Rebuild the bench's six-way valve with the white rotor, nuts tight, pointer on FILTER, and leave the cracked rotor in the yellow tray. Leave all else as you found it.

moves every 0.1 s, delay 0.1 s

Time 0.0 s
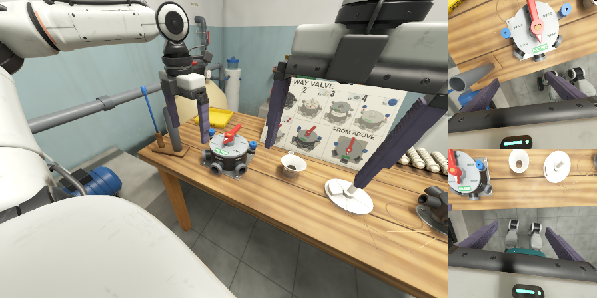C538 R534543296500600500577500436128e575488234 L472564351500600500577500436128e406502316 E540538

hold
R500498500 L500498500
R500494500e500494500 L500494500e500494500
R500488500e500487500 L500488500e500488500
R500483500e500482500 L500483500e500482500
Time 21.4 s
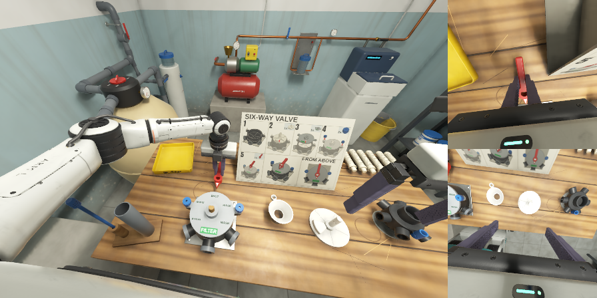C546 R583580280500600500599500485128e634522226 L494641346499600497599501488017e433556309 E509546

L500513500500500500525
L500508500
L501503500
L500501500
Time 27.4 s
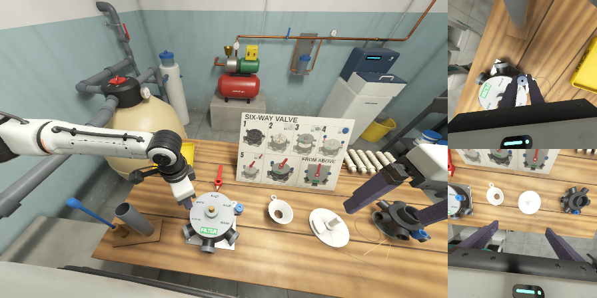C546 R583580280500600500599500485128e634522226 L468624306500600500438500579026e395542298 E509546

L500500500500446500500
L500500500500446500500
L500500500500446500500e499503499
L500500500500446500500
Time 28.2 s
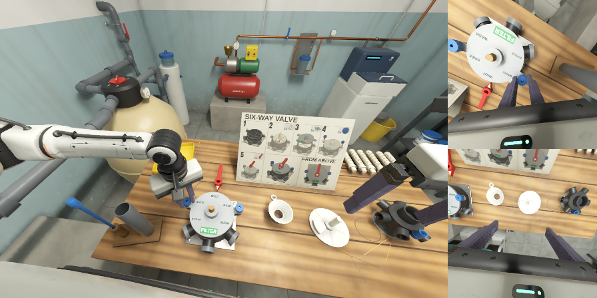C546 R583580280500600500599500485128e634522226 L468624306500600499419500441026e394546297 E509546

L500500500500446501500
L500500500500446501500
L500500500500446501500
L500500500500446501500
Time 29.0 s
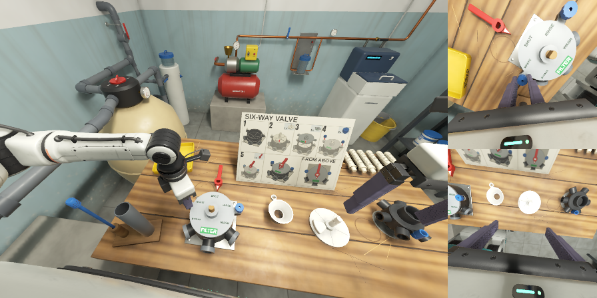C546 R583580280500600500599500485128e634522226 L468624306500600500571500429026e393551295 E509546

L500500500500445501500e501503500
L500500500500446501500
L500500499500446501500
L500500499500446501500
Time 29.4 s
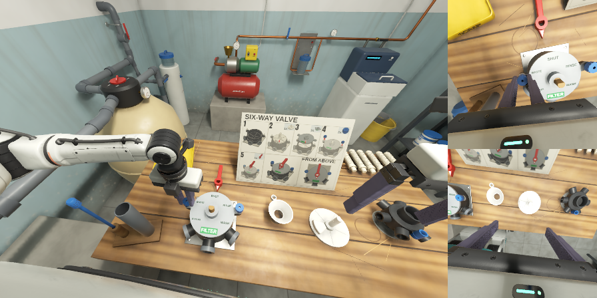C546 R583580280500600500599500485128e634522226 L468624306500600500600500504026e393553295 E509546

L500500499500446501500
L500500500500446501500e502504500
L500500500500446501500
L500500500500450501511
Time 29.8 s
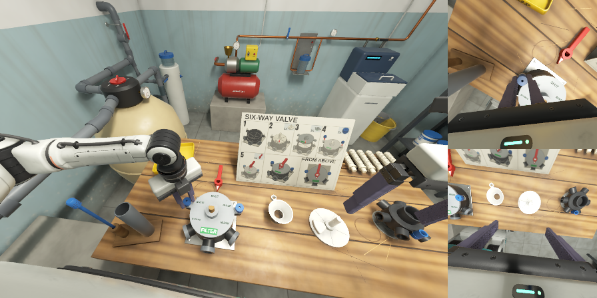C546 R583580280500600500599500485128e634522226 L468624306500600500573500568026e393555294 E509546

L500500500500470500500
L500500499500496500500
L500500500500523501500
L500500500500544501500e502493504
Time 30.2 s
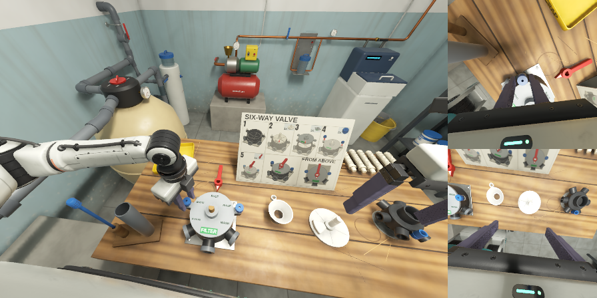C546 R583580280500600500599500485128e634522226 L468624305500600500550500586037e393557294 E509546

L500500500499552500500
L500500500499553500500
L500500500500553500500
L500500500500554500500e499492502
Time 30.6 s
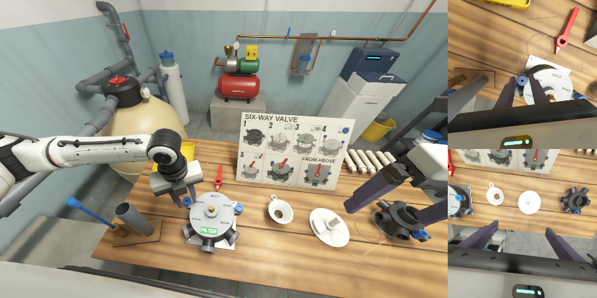C546 R583580280500600500599500485128e634522226 L468624306500600500596500527037e394554295 E509546

L500500500500554500500
L500500500500553500500
L500500500500553500500
L500500500500553500500
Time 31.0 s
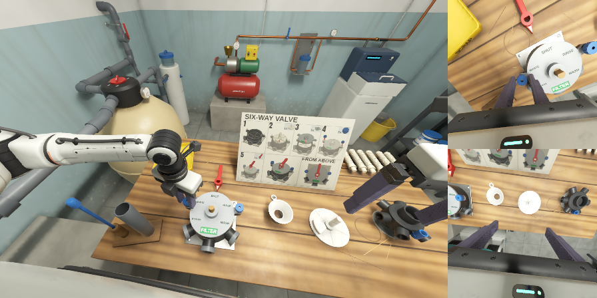C546 R583580280500600500599500485128e634522226 L468624306500600500580500441037e393551296 E509546

L500500500500554500500e500492502
L500500500500554500500
L500499500500553500500
L500500500499553500500
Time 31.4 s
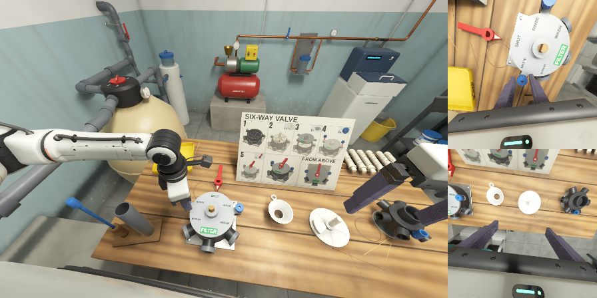C546 R583580280500600500599500485128e634522226 L468624306500600500522500403037e393549296 E509546

L500500500500553500500
L500500500500553500500e501493502
L500500500500554500500
L500500501500554500500
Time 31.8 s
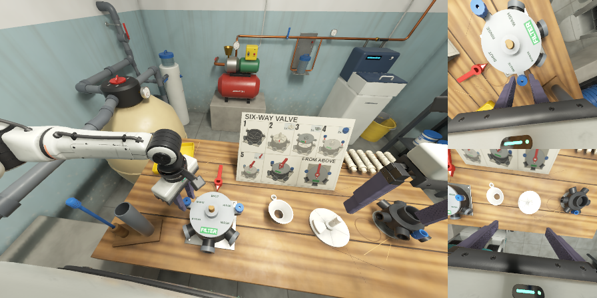C546 R583580280500600500599500485128e634522226 L468624306500600500445500416037e394547297 E509546

L500500500500553500500
L500500500500553500500
L500500500500554500500e499493501
L500500500500554500500
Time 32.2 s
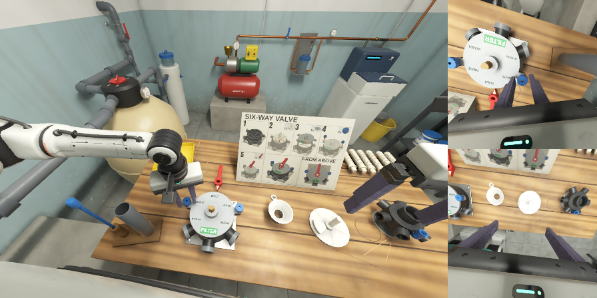C546 R583580280500600500599500485128e634522226 L468624306499600500402499482037e394545297 E509546

L500499500500553500500
L500500499499553500500
L500500500499553500500
L500500501500550499477e499493500
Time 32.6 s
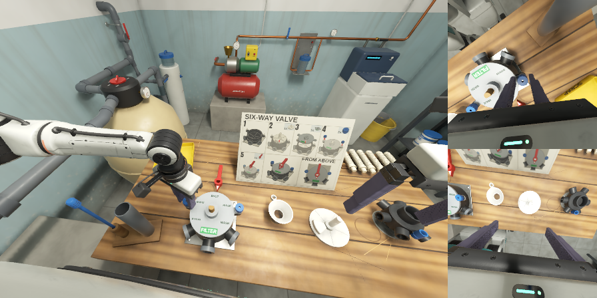C546 R583580280500600500599500485128e634522226 L468624305499600500419500558037e394543298 E509546

L500500500500533499500
L500500499500514500500
L500500500500504500500
hold
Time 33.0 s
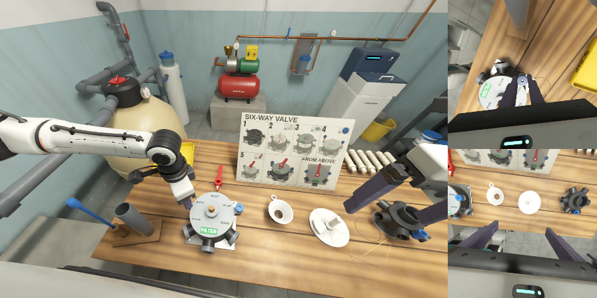C546 R583580280500600500599500485128e634522226 L468624306500600500449500586026e394541298 E509546

hold
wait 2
L501500500500477500500
L501500500500455500500
L501500500500447500500
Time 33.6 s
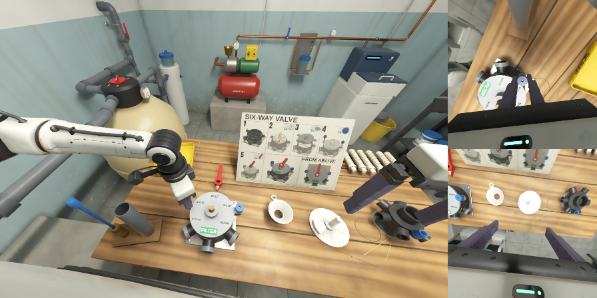C546 R583580280500600500599500485128e634522226 L468624306500600500431500572026e394543298 E509546

L500500500500445500500
L500500500500445500500e501501500
L500500500500446500500
L500500500500446500500
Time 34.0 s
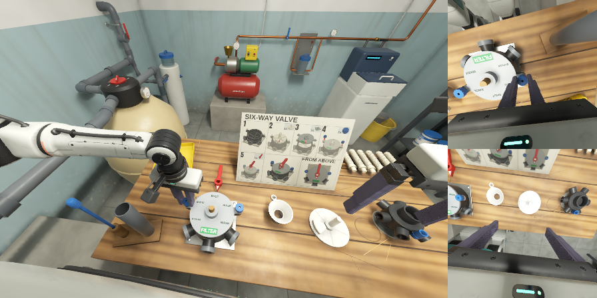C546 R583580280500600500599500485128e634522226 L468624306500600500400500509026e394544297 E509546

L500500500500446500500
L500500500500446501500
L500500500500445501500
L500500500500445500500
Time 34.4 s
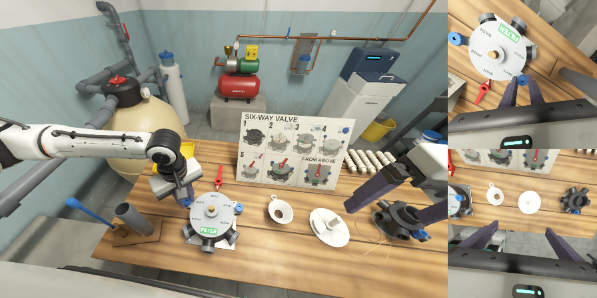C546 R583580280500600500599500485128e634522226 L468624306500600500425500434026e394546297 E509546

L500500500500446500500e501501500
L500500500500446501500
L500500500500446501500
L500500500500446500500
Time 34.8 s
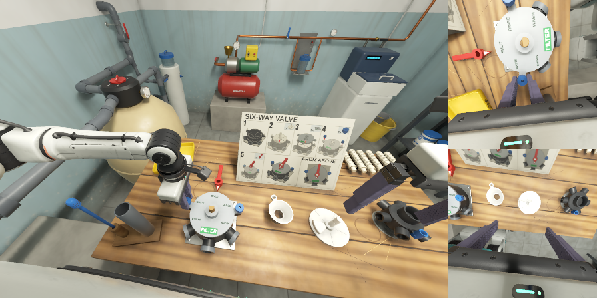C546 R583580280500600500599500485128e634522226 L468624306500600500508500400026e394548296 E509546

L500500500500446500500
L500500499500446500500
L500500499500446500500e500504499
L500500499500446500500
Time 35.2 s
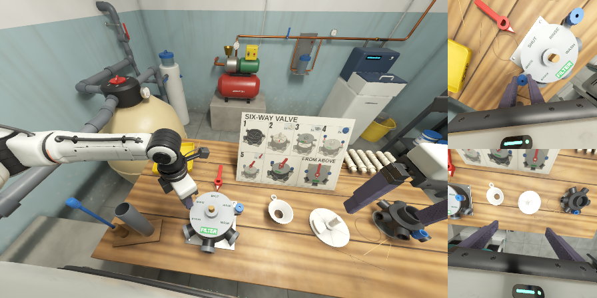C546 R583580280500600500599500485128e634522226 L468624306500600500571500430026e394551296 E509546

L500500499500446500500
L500500499500446500500
L500500499500445500500e501504499
L500500499500445500500
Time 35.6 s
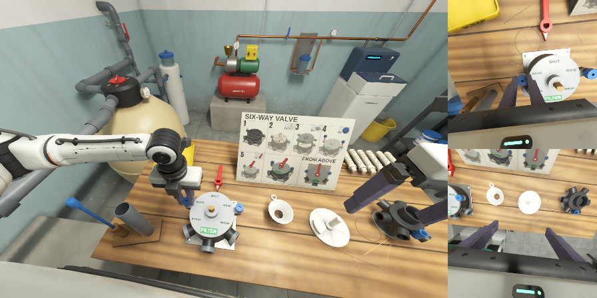C546 R583580280500600500599500485128e634522225 L468623306500600500600500503026e393553295 E509546

L500500499500446500500
L500500499500446501500
L501500499500450501511
L501500499500471500500
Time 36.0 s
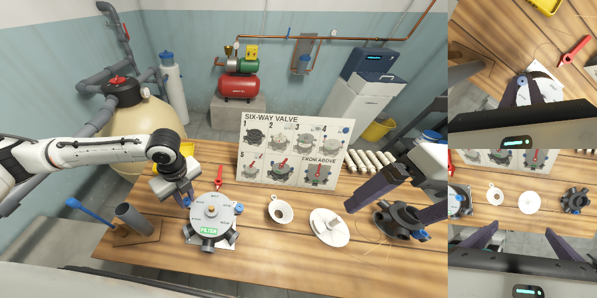C546 R583580280500600500599500485128e634522226 L468623306500600500558500581026e394556294 E509546

L501500499500496500500
L500500500500523501500e501493503
L500500501500544500500
L500500501500552500500
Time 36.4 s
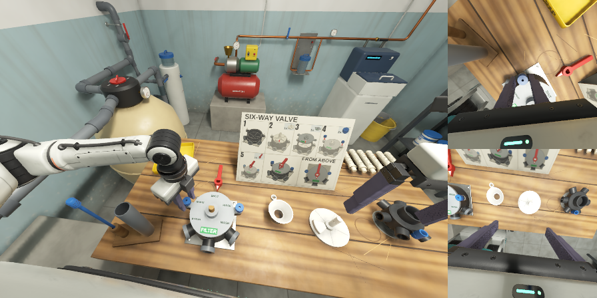C546 R583580280500600500599500485128e634522226 L468624305500600500557500582037e394556294 E509546

L499500500500553500500
L500500500499554500500
L500500500499554500500e501492503
L500500500500553500500
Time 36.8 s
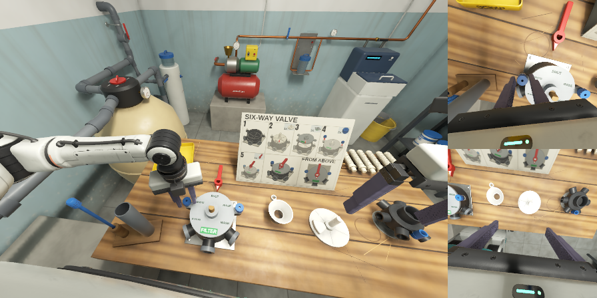C546 R583580280500600500599500485128e634522226 L468624306500600499600500506037e394553295 E509546

L500499500500553500500
L500499500500553500500
L500500500500553500500
L500500500500554500500e501493502
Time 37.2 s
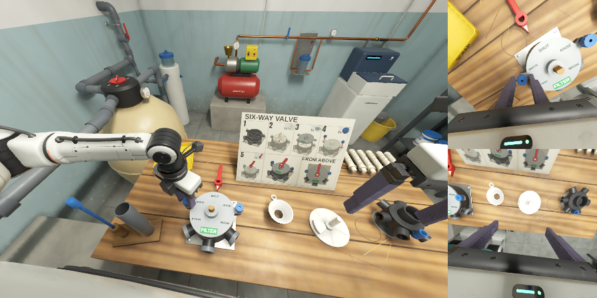C546 R583580280500600500599500485128e634522226 L468623306500600500574500433037e394551296 E509546

L500500500500554500500
L500500500500553500500
L500500500500553500500
L500500500500553500500e499494501
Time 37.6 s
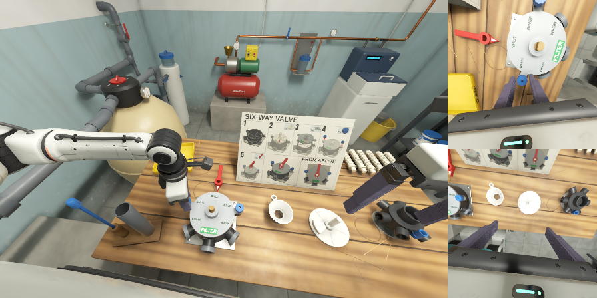C546 R583580280500600500599500485128e634522226 L468624306500600500513500401037e394549296 E509546

L500500500500553500500
L500500500500554500500
L500500500500554500500
L500500500500553500500e499494501
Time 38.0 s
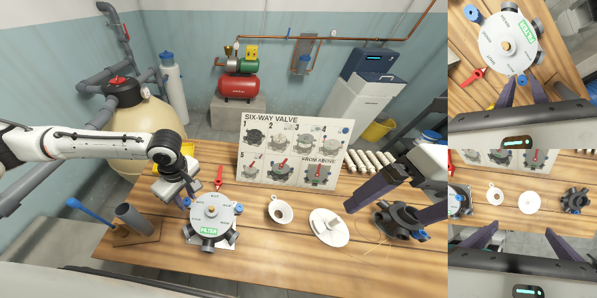C546 R583580280500600500599500485128e634522226 L468624306500600500429500429037e394546297 E509546

L500500500499553500500
L500500500499553500500
L500500500500553500500e500494501
L500500500500554499500
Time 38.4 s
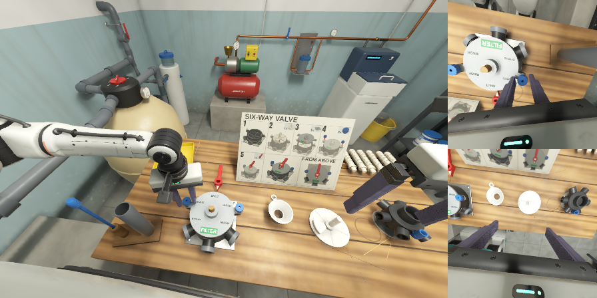C546 R583580280500600500599500485128e634522226 L468624305499600499400499491037e394545297 E509546

L500500500500554499500
L500500500500553500500
L500500501500550500477e502492502
L500500500500533500500
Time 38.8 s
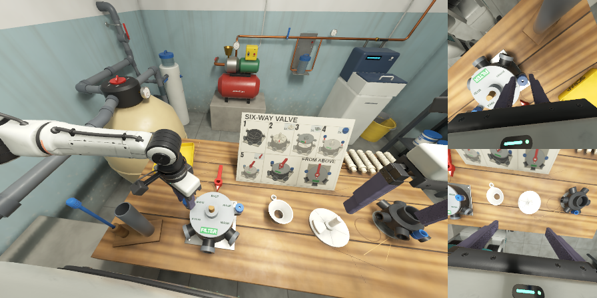C546 R583580280500600500599500485128e634522226 L468624305500600500432500573037e395542298 E509546

L500500500500514500500
L500500500500504500500
hold
hold
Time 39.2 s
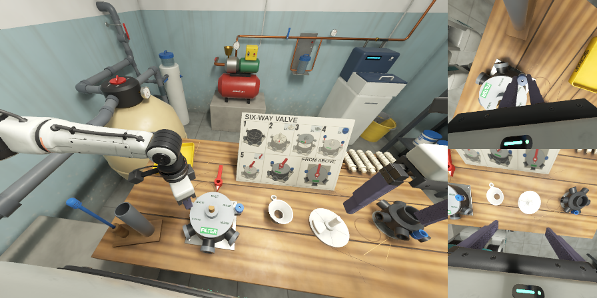C546 R583580280500600500599500485128e634522226 L468624306500600500449500586024e395541298 E509546

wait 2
L500500500500477500500
L500500500500455500500
L500500500500447500500
L500500500500446500500
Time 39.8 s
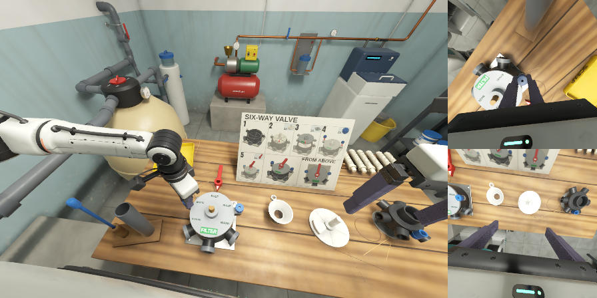C546 R583580280500600500599500485128e634522226 L468624306500600500418500557024e394543298 E509546

L500500500500445500500
L500500500500446500500e498502499
L500500500500446500500
L500500500500446500500
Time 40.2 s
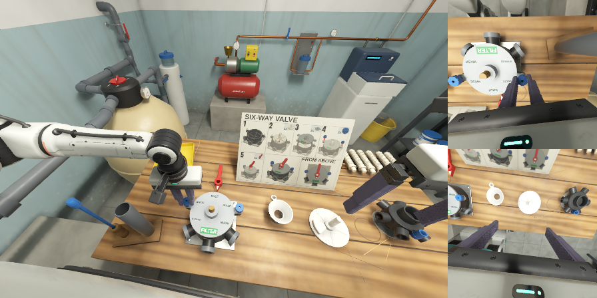C546 R583580280500600500599500485128e634522226 L468624306500600500401500489024e394544297 E509546

L500500500500446500500
L500500500501446500500
L500500500501446500500e500504499
L500500500500445500500
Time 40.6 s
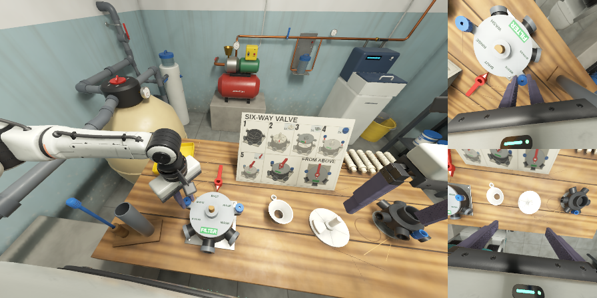C546 R583580280500600500599500485128e634522226 L468624306500600499440500420024e394547296 E509546

L500500500500445501500
L500500500500446501500
L500500500500446501500e500503500
L500500500500446501500
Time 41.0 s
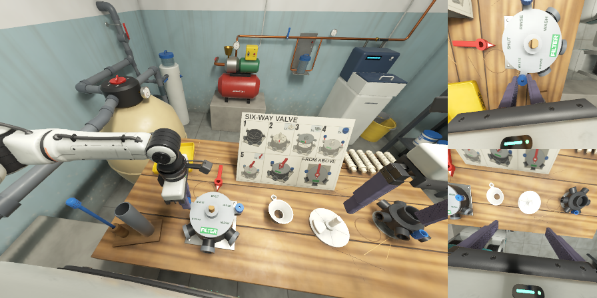C546 R583580280500600500599500485128e634522226 L468624306500600500518500402024e393549296 E509546

L500500500500446501500
L500500500500446501500
L500500499500446501500e501504500
L500500499500446501500
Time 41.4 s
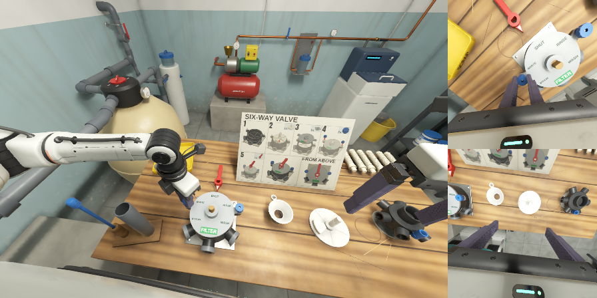C546 R583580280500600500599500485128e634522226 L468624306500600500584500445024e393551295 E509546

L500500499500446501500
L500500500500446501500
L500500500500446501500e500503500
L500500499500446501500
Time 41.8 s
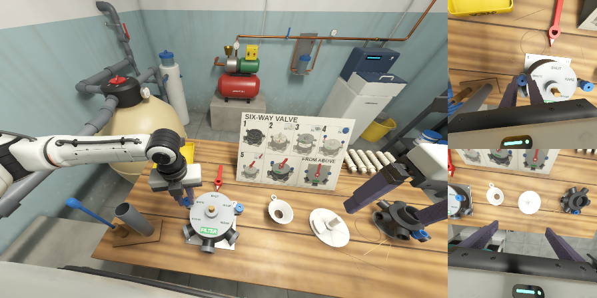C546 R583580280500600500599500485128e634522226 L468624306500600500594500533024e393554295 E509546

L500500499500446500500
L500500499500450500513
L500500500499470500500
L500500500499495500500
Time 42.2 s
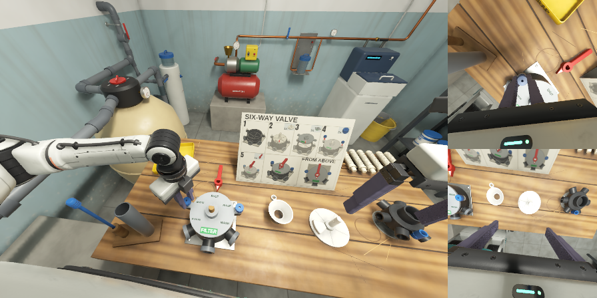C546 R583580280500600500599500485128e634522226 L468624306500600500547500589024e393557294 E509546

L500500500500523500500
L500500500500544500500e501492503
L500499500500552500500
L500499500500553500500
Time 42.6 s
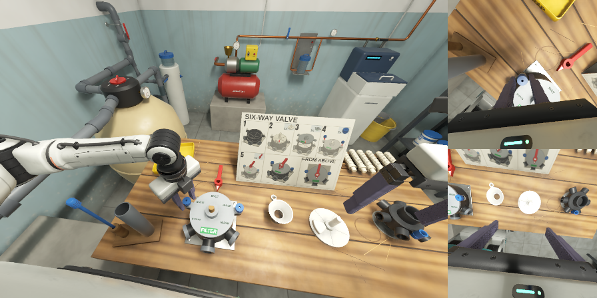C546 R583580280500600500599500485128e634522226 L468624306500600500572500570037e393555294 E509546

L500500499499553500500
L500500500500554500500e501493502
L500500501500554500500
L500500500500553500500
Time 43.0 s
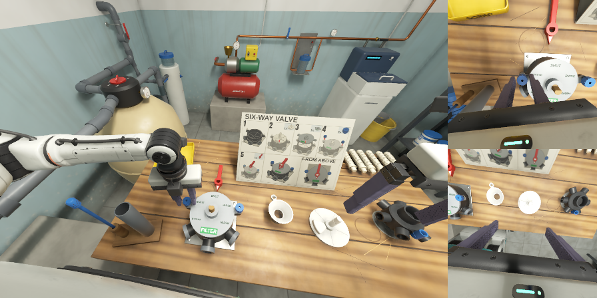C546 R583580280500600500599500485128e634522226 L468623306500600500599500486037e393552295 E509546

L500500500500553500500
L500500500500554500500e500493502
L500500500500553500500
L500500500500553500500
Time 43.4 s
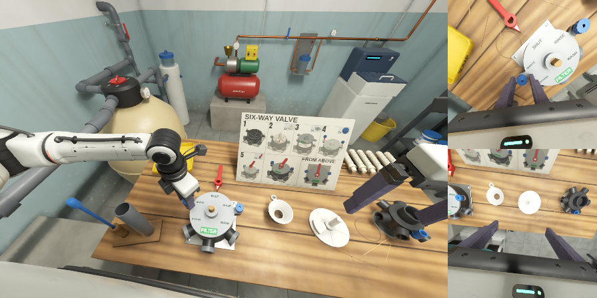C546 R583580280500600500599500485128e634522226 L468623306500600500567500425037e393550296 E509546

L500500500500554500500
L500500500500554500500e501493502
L500500500500553500500
L500500500500553500500
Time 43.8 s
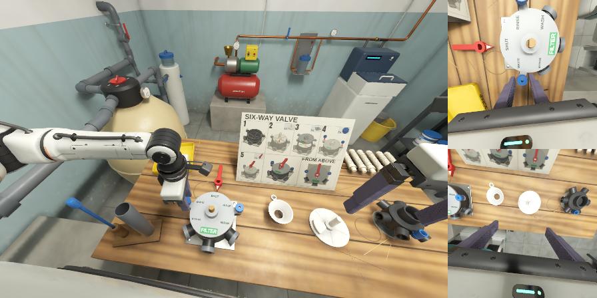C546 R583580280500600500599500485128e634522226 L468623306500600500492500400037e394548296 E509546

L500500500500553500500
L500500500500553500500
L500500500500554500500e499494501
L500500500500554500500
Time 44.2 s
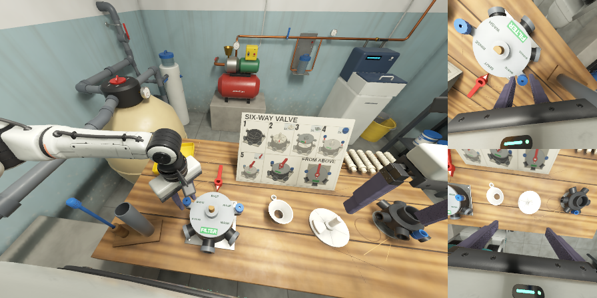C546 R583580280500600500599500485128e634522226 L468624306500600500423500436037e394546297 E509546

L500500500500553500500
L500500500499553500500
L500500500499553500500e499494501
L500500500500553499500
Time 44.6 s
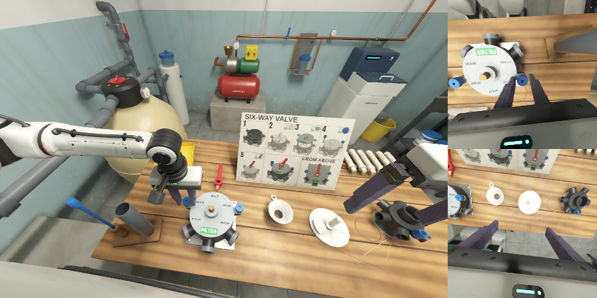C546 R583580280500600500599500485128e634522226 L468623306499600500401499512037e394544297 E509546

L500500500500554499500
L500500500500550500477e500495501
L500500500500533500500
L500500500500515500500
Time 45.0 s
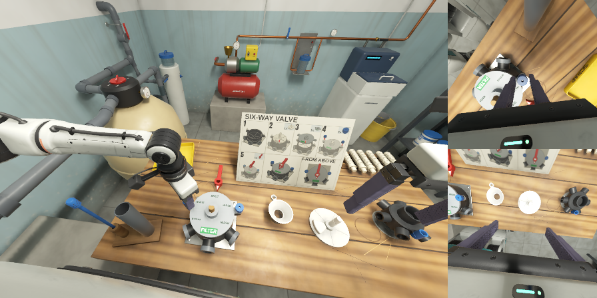C546 R583580280500600500599500485128e634522226 L468623306500600500443500582035e394541298 E509546

hold
hold
hold
hold
L501499500500479500500
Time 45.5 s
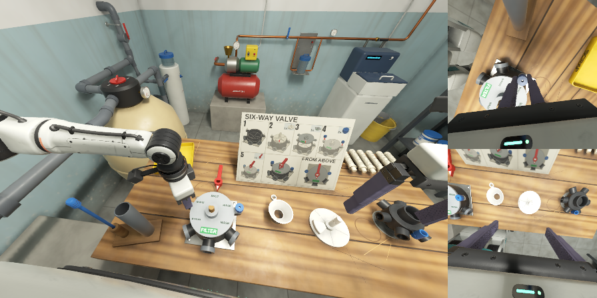C546 R583580280500600500599500485128e634522226 L468623306500600500449500586025e394541298 E509546

L501499500500458500500
L501499500500450500500e500501500
L500499500500450500500
L500499500500450500500
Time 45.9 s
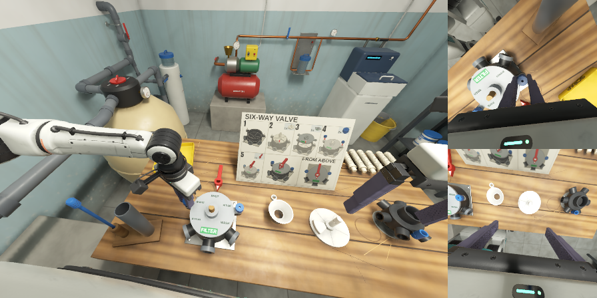C546 R583580280500600500599500485128e634522226 L468623306500600500410500543025e394543297 E509546

L500499500500449500500
L500499500500449500500
L500499500500450500500
L500499500500450501500e500503500
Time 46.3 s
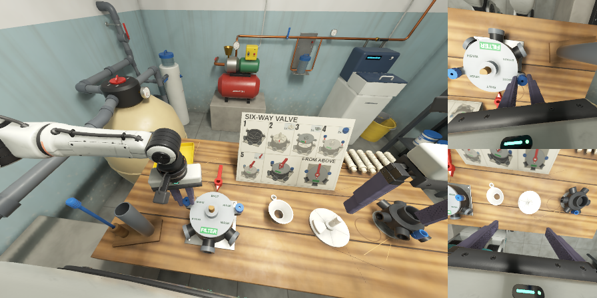C546 R583580280500600500599500485128e634522226 L468623306500600500405500469025e394545297 E509546

L500499500500450501500
L500499500500450500500
L500499500500450501500e499502500
L500499500500450501500
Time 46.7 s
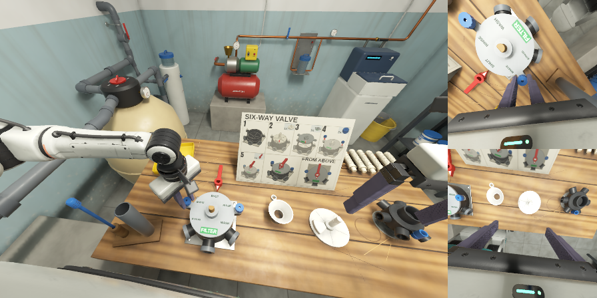C546 R583580280500600500599500485128e634522226 L468623306500600500444500417025e393547296 E509546

L500499500500450500500
L500499500500449500500
L500499500500449501500
L500499500500450501500e502502501
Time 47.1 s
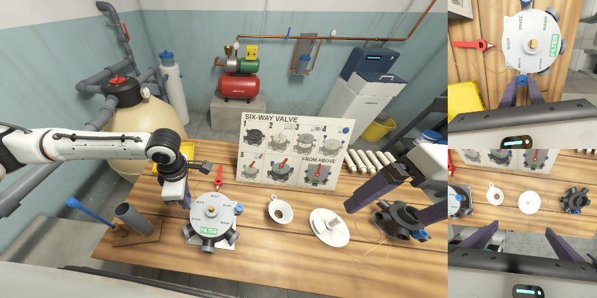C546 R583580280500600500599500485128e634522226 L468623306500600500526500403025e394549296 E509546

L500499499500450500500
L500499499500450500500
L500500500500450500500
L500500500500450500500
